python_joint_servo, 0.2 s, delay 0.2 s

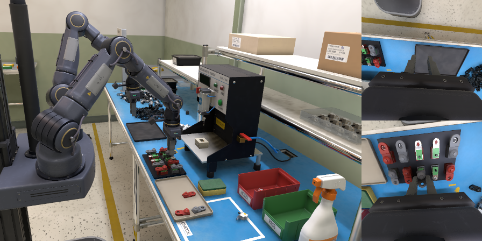R joints -44 60 -35 87 16 48 10, 500 -25 66, 0 0 -100, -1 100 0, 21. L joints 15 16 12 115 -30 52 16, 389 272 153, 0 0 -100, -2 100 0, 30. Torso joints 499. Base. Camera 139 -1120 622, 32 88 -34, 94 -33 5
right.servo_j([-0.766, 1.042, -0.618, 1.518, 0.276, 0.835, 0.169])
right.gripper.move(0.021)
left.servo_j([0.262, 0.272, 0.205, 2.007, -0.523, 0.908, 0.285])
left.gripper.move(0.030)
torso.move(0.499)
base.move(0.000, 0.000, 0.000)

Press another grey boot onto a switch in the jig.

right.servo_j([-0.752, 1.063, -0.607, 1.521, 0.281, 0.809, 0.164])
right.gripper.move(0.000)
